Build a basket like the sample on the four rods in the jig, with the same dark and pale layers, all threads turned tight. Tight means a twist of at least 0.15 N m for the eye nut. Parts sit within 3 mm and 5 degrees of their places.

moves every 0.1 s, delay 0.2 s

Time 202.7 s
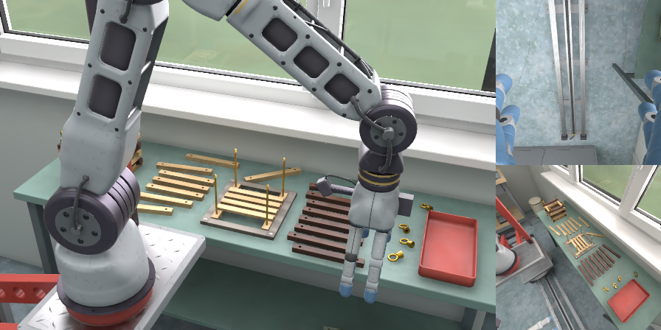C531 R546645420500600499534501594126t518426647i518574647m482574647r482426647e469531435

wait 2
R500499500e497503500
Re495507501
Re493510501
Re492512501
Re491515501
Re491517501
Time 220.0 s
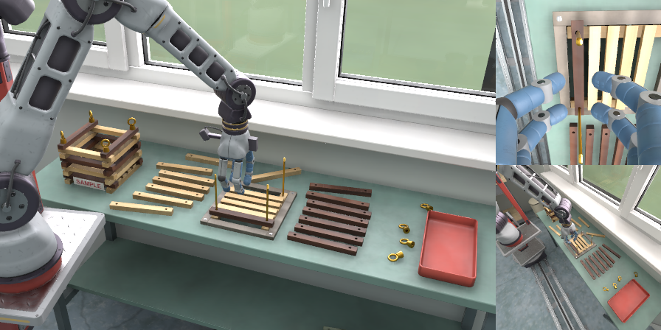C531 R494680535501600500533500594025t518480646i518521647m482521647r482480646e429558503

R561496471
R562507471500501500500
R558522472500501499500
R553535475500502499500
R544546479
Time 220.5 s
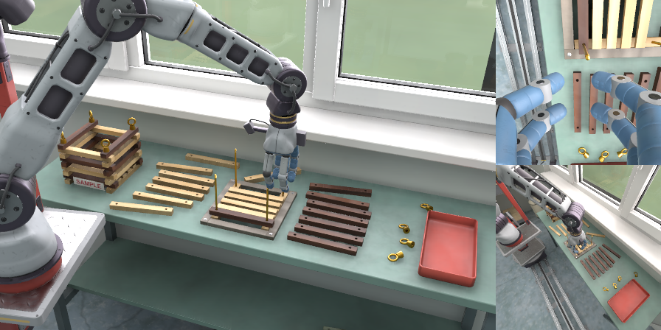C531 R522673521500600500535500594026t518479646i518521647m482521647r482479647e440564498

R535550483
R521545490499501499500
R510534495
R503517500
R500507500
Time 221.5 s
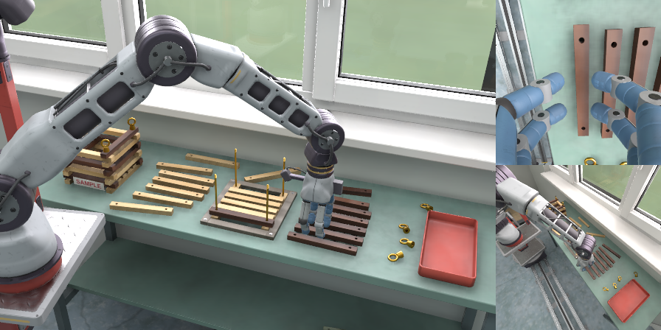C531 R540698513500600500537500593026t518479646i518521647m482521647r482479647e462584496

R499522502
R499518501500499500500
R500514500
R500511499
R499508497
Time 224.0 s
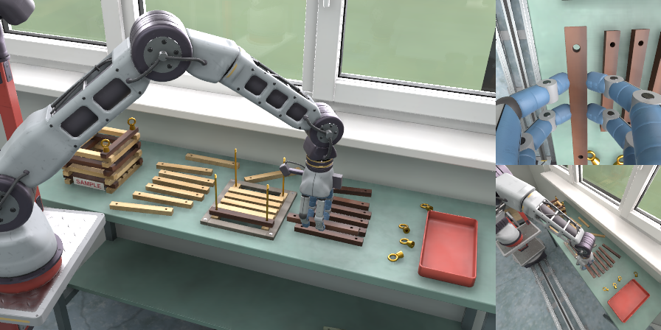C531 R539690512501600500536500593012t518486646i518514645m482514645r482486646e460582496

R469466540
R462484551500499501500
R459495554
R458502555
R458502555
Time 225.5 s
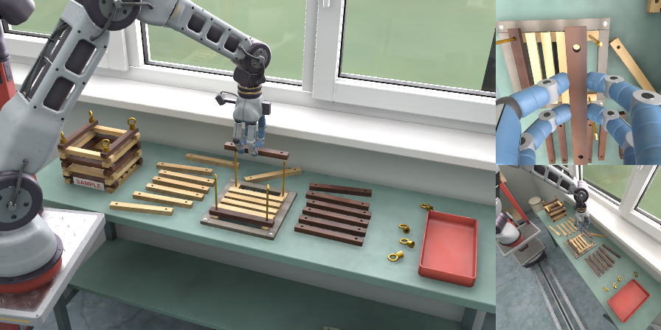C531 R501673562500600500535500594012t518486646i518514645m482514645r482486646e433565516

R505501511501500501500
R506502515i500474487m500473487r500527486
R505503513t500519491r500528486
R503503508i500473486
R501505503
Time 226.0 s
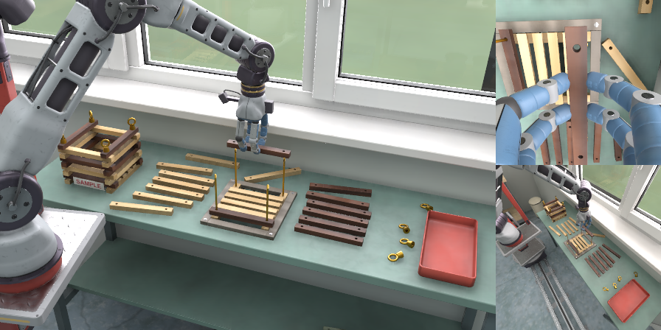C531 R503673566499600501535500594012t518486645i518514645m482514645r482486646e435567518

R500507501
R500508500
R500507500
Rt500518491i500474487r500527486
R500501500
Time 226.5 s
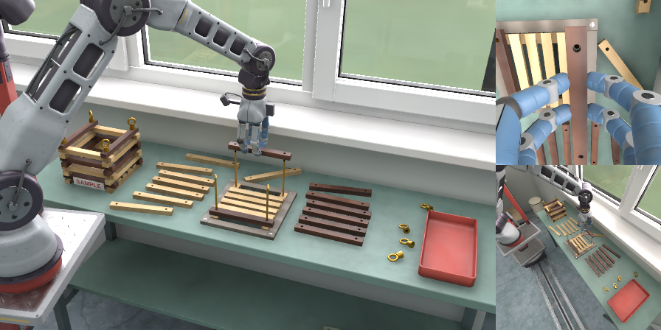C531 R504676568499600501535500594012t518486645i518514645m482514646r482486646e436569519

hold
hold
R500511500
R500523500
R500537500
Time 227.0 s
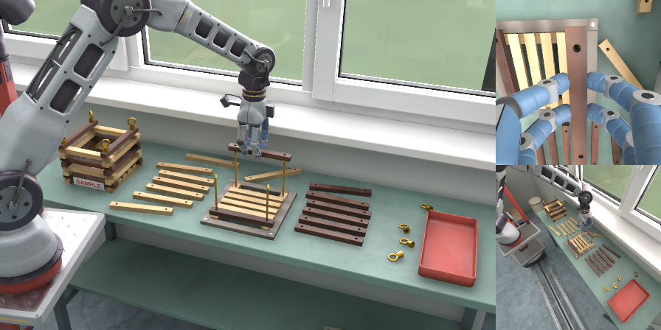C531 R504677568499600501535499594012t518486645i518514645m482514646r482486646e436569519

R500543500
R500546500
R499543499
R500532500500501500500
R500521500
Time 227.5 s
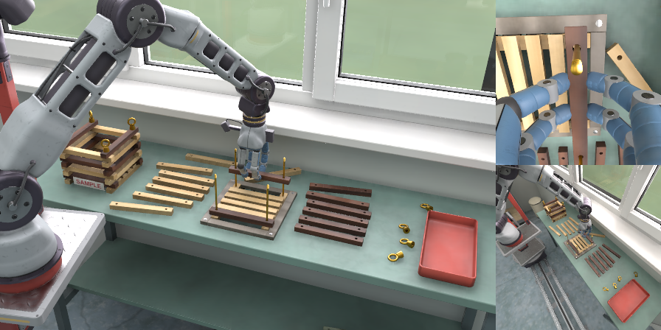C531 R504697568499600501535500594012t518486645i518514645m482514646r482486646e442576524

R500509500
hold
R500500500
hold
hold
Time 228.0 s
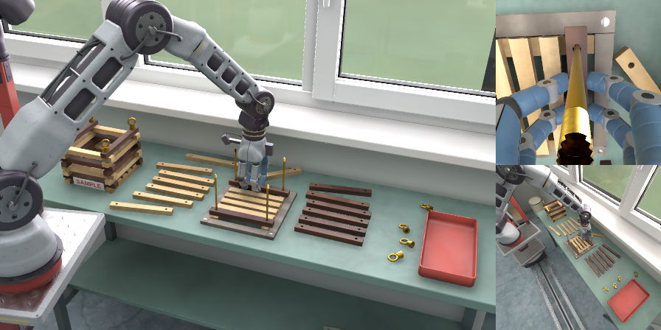C531 R503704568499600501535500594012t518486645i518514646m482514646r482486646e445581526

Rt500510496i500486494m500486494r500514494
Rt500499500i500499500m500499500r500501500
Ri500501500m500501500r500499500
Rt500499500
Rt500499500r500499500
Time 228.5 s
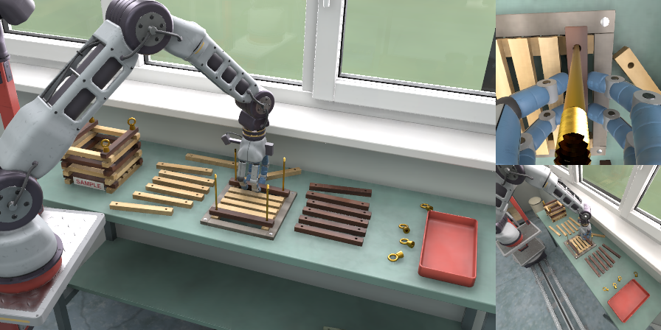C531 R504704568499600501535500594014t518485645i518515646m482516646r482486646e445581526

Rt500498500i500500499m500500499r500499500
Rt500496500i500502499m500502499r500497500
Rt500496500r500496500
Rt500496500i500502500r500496500
Rt500496501
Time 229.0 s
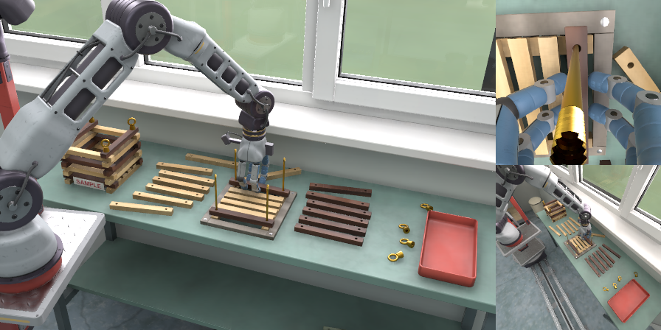C531 R503704568499600501535500594017t518484645i518517645m482518646r482484646e445581526

R500496500i500500501r500497501
R500488500r500497501
R504482509t500500501i500500501m500501501
R511481523500499499500i500501500
R512486526i500502500m500502501
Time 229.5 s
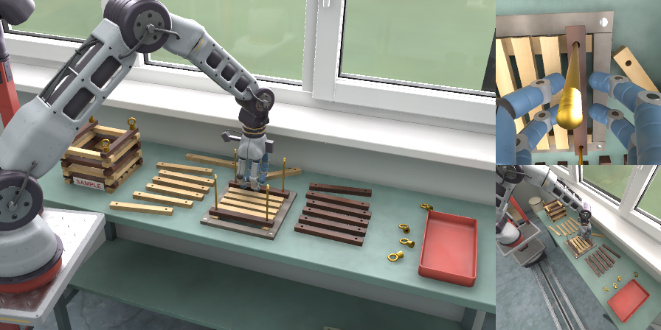C531 R504701568499600501535500594023t518480646i518519646m482519645r482481646e445580525

R507493515t500499500
R502498504
hold
hold
Ri500511500m500511500r500499500
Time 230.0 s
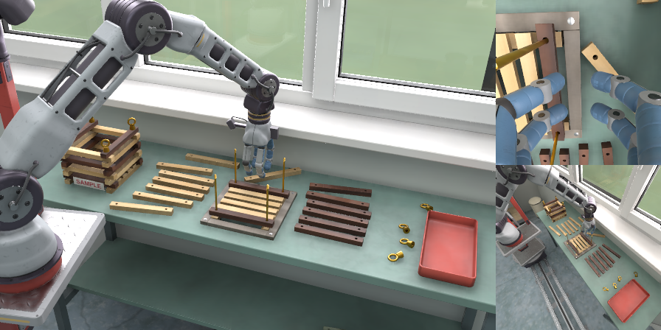C531 R507696576500600500535500594025t518479646i518520646m482521646r482480646e445581528

Ri500518502m500517502
Ri500519502m500518502
Ri500518501m500518501r500499501
Ri500516499m500516499
Ri500513498m500514498
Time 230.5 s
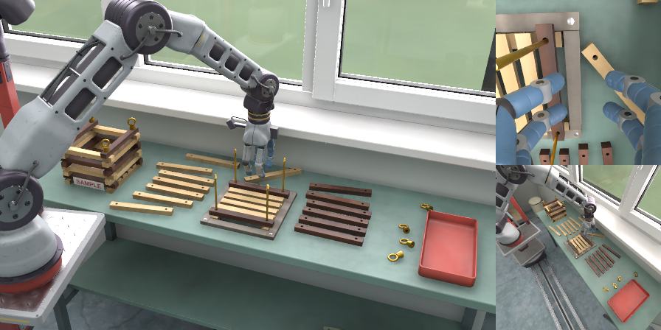C531 R507696576500600501535499594042t518479646i518537648m482537648r482479646e444581528

hold
hold
hold
R503502508
R505504514
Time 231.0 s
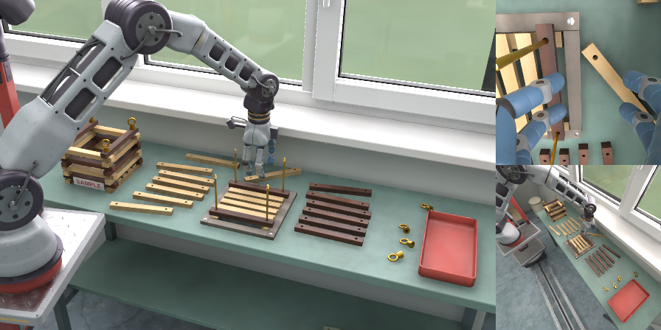C531 R507696576500600501535499594057t518479646i518552646m482552647r482478647e444581528

R504504512499500500500
hold
R501500501
hold
hold
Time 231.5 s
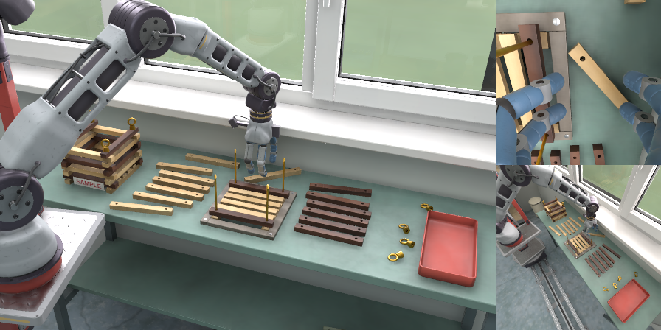C531 R509697580500600500535500594057t518479646i518552646m482553646r482478647e446584531

Rt500501500i500508500m500508500r500502499
hold
Ri500508500m500508500
Ri500505500r500501500
hold
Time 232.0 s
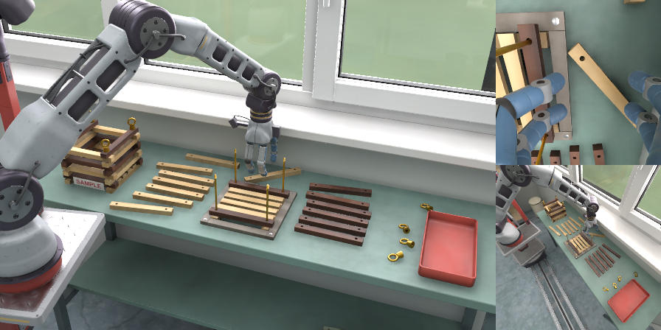C531 R509698580500600500535500594063t518480646i518559646m482559647r482480646e446585531

Rm500501500
hold
hold
hold
R505509502
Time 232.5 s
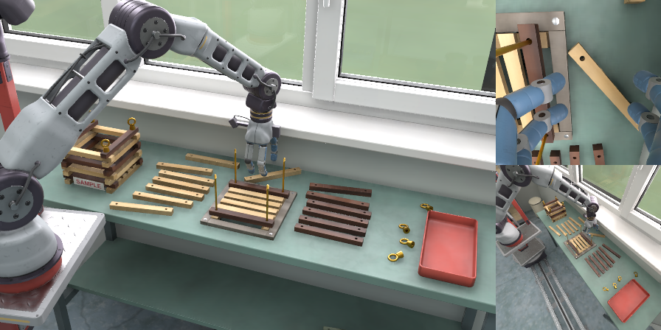C531 R509698580500600500535500594066t518480646i518562647m482562647r482480646e446584531

R510518504
R509522505
R504516505
R501513504
R500512501
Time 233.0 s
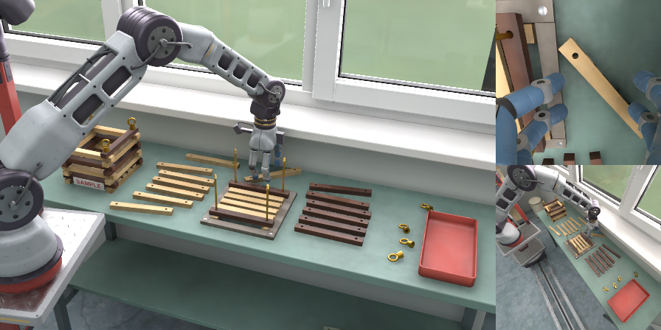C531 R512704581500600500535500594066t518480646i518562647m482562647r482480646e449589533

R500510500
R500507499
Rt500500501
Rt500499502r500496502
Rt500498503r500493503
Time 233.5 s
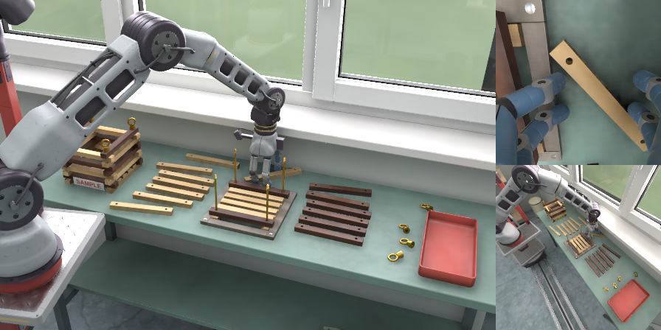C531 R512708582500600500535500594065t518481646i518562647m482562647r482483646e450592534

Rt500496502r500491503
Rt500495501r500489503
Rt500490501i500485502m500485502
Rt500488500i500481502m500481502r500488502
R499503498t500487500i500481502m500481502r500488501
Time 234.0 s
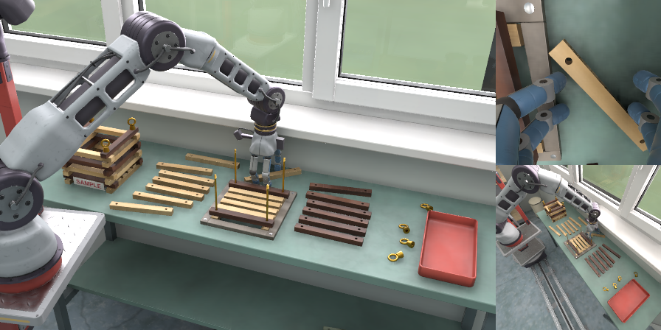C531 R512708582500600500535500594065t518481647i518562647m482562647r482482647e450593534

Rt500487500i500481500m500481500
Ri500481499m500481499r500491500
Rt500490503i500482498m500482498r500492501
Rt500491504i500484498m500484498r500494501
Rt500493506r500496503
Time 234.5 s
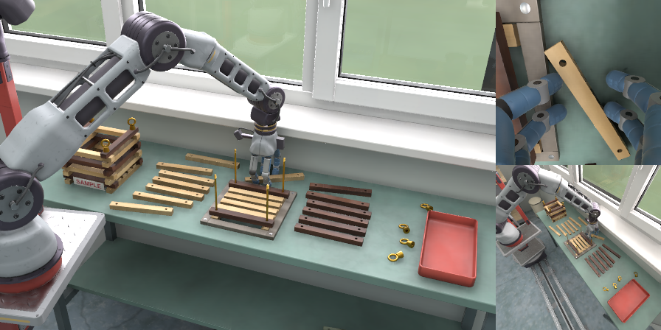C531 R512708583501600500535500594039t518478645i518533648m482533648r482479645e450593534

hold
hold
R499504497500500500500
hold
hold
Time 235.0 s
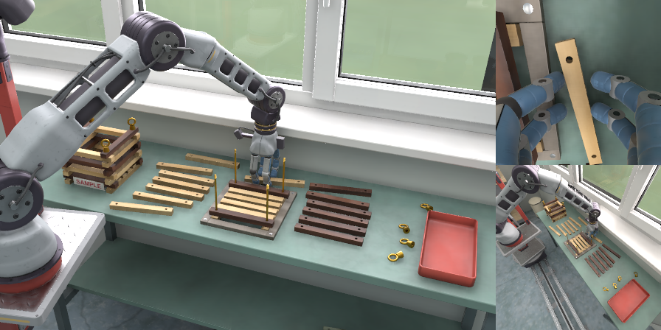C531 R512708582500600500535500594025t518480649i518520646m482521647r482480647e450593534

Rt500507497i500499500m500498500r500503499
Ri500495500m500495500r500506499
Rr500505500
Rm500501500r500502501
Rt500505498i500495498m500494498r500503499
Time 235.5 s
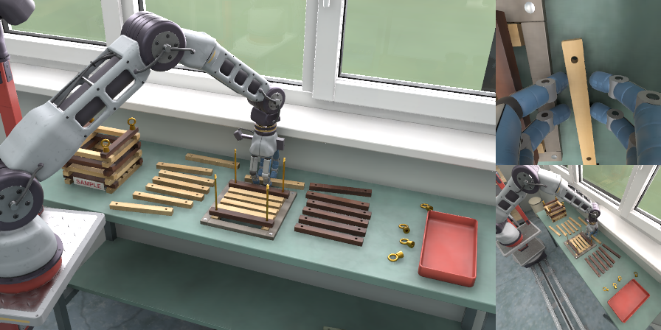C531 R512709582500600500535500594018t518484647i518518646m482519647r482485646e450593534

Rt500513495i500485493m500483493r500513494
Rt500519492i500475488m500474488r500522489
R500499500t500517492i500477489m500476489r500521490
R500496500t500516493i500478490m500479491r500520491
R501490498t500514493i500480491m500480491r500518491
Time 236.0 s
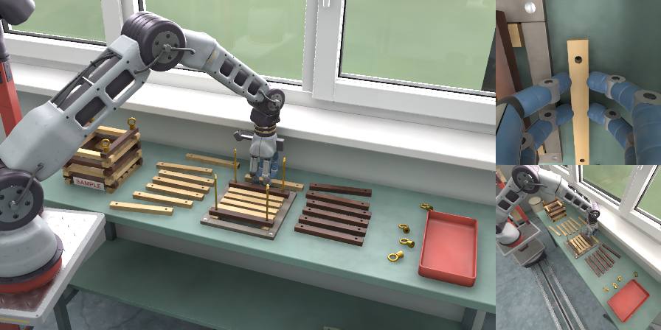C531 R512709582500600500535500594012t518487646i518516646m482516646r482487645e450593534

R501481495t500513494i500481492m500481492r500517492
R502467489i500482492m500482492r500516492
R502455486i500481492m500482493r500516493
R502444489
R500438495500499500500
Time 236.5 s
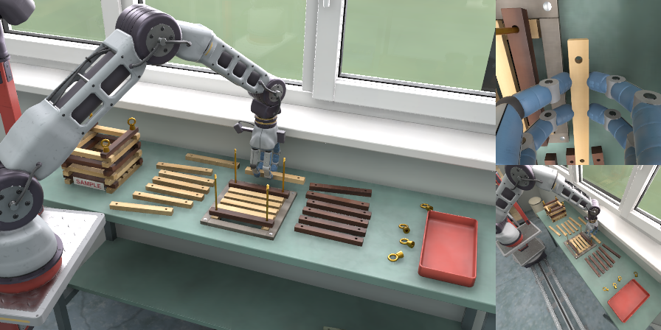C531 R512699579500600500535500594012t519487646i518516646m482516646r482488645e448588531

R497437496500494500500
R493444492500486500500
R486463483499473500500
R480482476499462500500
R477496473500456500500
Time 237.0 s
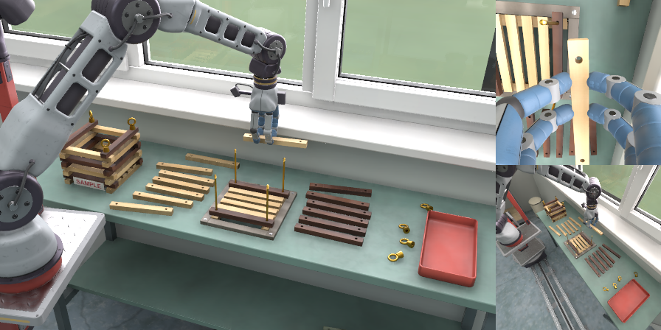C531 R510670575501600501522499598012t519487646i518516646m482516646r482488645e440574523

R476501472500455500500
R476505472499454500500
R477507473499454500500
R477509473500454500500
R478509474500456500500t500512495i500482492m500483493
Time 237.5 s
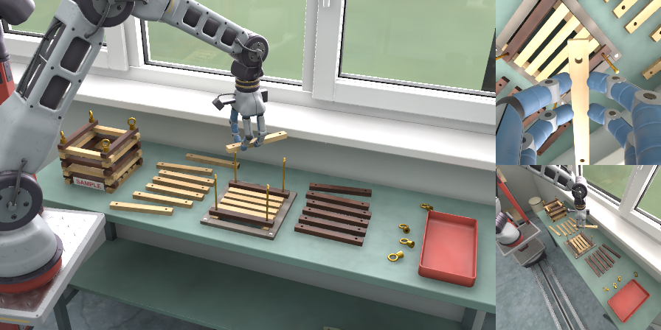C531 R499669561500600500448500585012t519487646i518516646m482516646r482488645e430563514

R481508477500462500500
R485506483499471500500
R491504490499484500500
R497501497500494500500
hold
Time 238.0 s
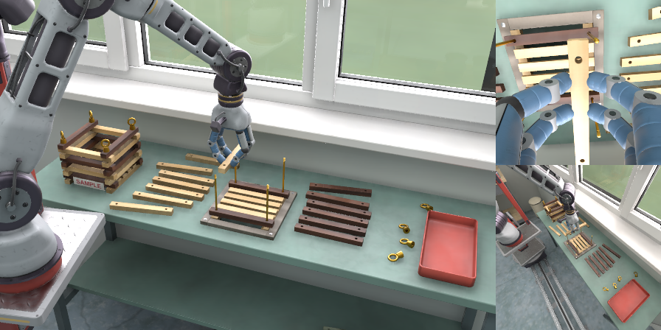C531 R489673550500600500407500536012t519487646i518516646m482516646r482488645e424557508

hold
hold
R493501500
R486501500499501500500
R485502500
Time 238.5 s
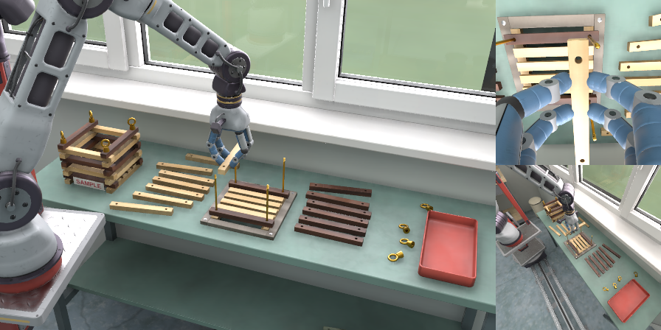C531 R489673549500600501406500535012t519487646i518516646m482516646r482488645e424557507

R490503500
R495504500
R499505500
R500507500
R500508500
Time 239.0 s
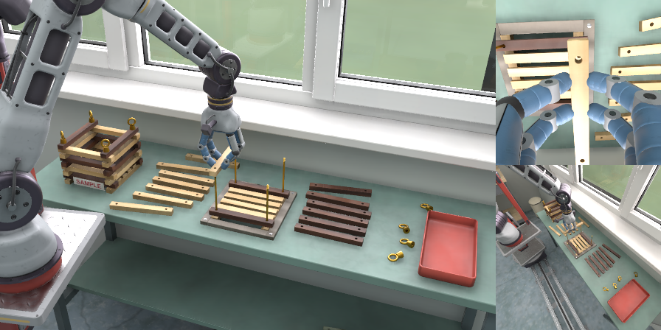C531 R484674549500600500406500535012t519487646i518516646m482516646r482488645e421555507

R500506500
hold
hold
hold
R500510500
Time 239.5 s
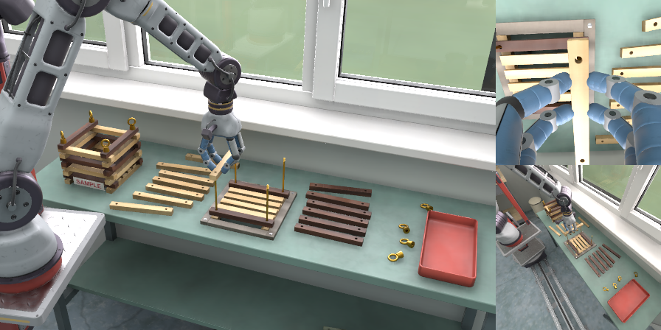C531 R484677549500600500406500535012t519487646i518516646m482516646r482488645e422556508

R500521500
R500534500
R500540500
R500543500
R500539500
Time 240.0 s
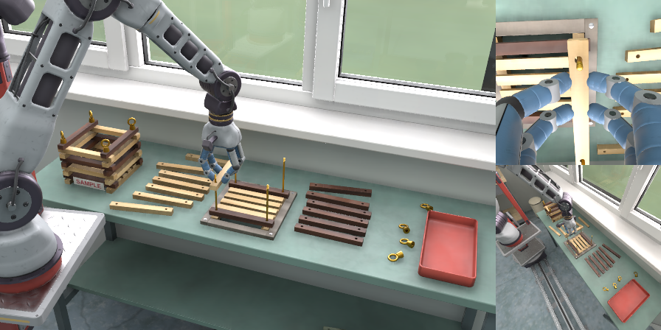C531 R484687549500600500406500535012t519487646i518516646m482516646r482488645e426559510

R500529500
R500519500
R500508500
hold
R500501500
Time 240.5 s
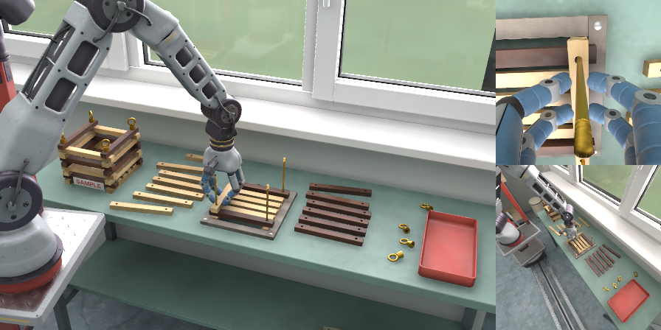C531 R484702550500600500406500535012t519487646i518516646m482516646r482488645e434566516

hold
hold
Rt500506498i500491497m500491497r500508497
Rt500499500i500499500m500499500r500501500
Ri500501500m500501500r500499500
